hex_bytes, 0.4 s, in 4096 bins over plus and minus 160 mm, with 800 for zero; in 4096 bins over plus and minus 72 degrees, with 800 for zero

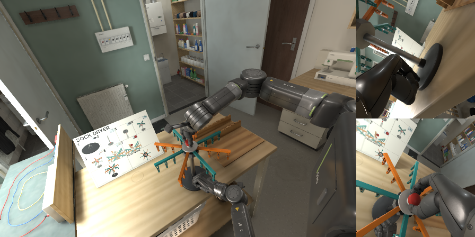R -27 494 533, -1 100 0, -32 0 95, 25, tips 13 27 124, 24 65 125, 7 69 126, -10 43 56, -22 42 51. L -16 738 479, -64 74 19, 37 52 -77, 0, tips 21 -44 80, 17 -51 125, 6 -43 75, -10 -40 66, -22 -38 60. Base. Camera 758, -8 56 82, 99 15 0

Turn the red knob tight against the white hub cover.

8017FC7FF80280349AAE87D279B81180D83E80A81185580F8008008008008008008048007FC800800800FFF800800800800800800800800800800800800800800800800800800
